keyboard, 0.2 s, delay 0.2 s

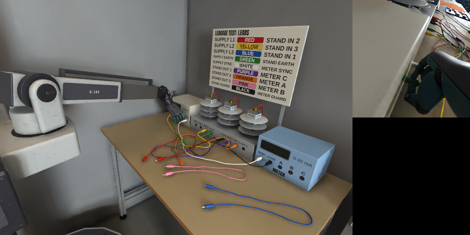R 34 523 1228, 27 92 28, 59 8 -81, 0, tips 15 37 104, 19 58 103, 7 32 70, -7 28 63, -17 31 56. Base. Camera 557, 0 38 92, 100 -1 0

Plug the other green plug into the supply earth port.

> a2 s3 q1
